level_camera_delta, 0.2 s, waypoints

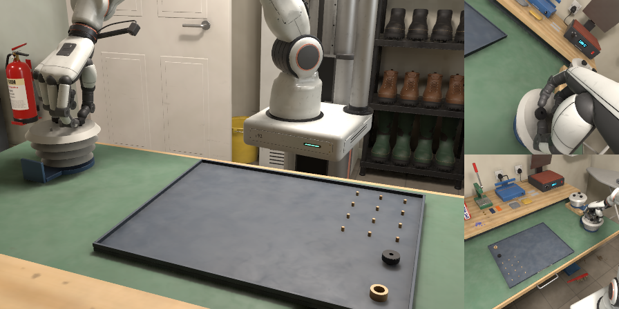R -350 338 1051, -1 100 -1, -35 -1 -94, 14, tips 17 41 154, 32 89 158, 9 63 99, -14 59 88, -31 58 79. Base. Camera 1263, 0 36 93, 100 0 0

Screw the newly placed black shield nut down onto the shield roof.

R500499500501499499486t494513499i506488498m500500500r500500500l501500499 B500500500
